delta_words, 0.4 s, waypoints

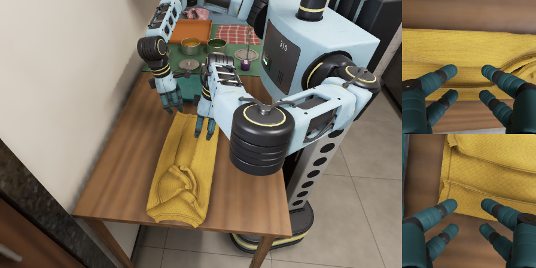R -102 562 676, 23 97 -6, 3 -7 -100, 28, tips 18 -22 131, 19 22 131, -19 22 131, -19 -22 131. L -3 555 543, -19 98 -7, -9 -9 -99, 28, tips 19 22 131, 19 -22 131, -19 -22 131, -19 21 131. Base. Camera 658, -1 72 69, 100 2 0

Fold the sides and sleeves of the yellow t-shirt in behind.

R right 20 down 23 away 44 tipnear 3 cw 8 tipleft 1 open 1t500501500i500500500m500500500r500500500 L right 35 down 31 away 161 tipnear 1 tipleft 5 close 1i500500500m500501500r500500500 B500500500
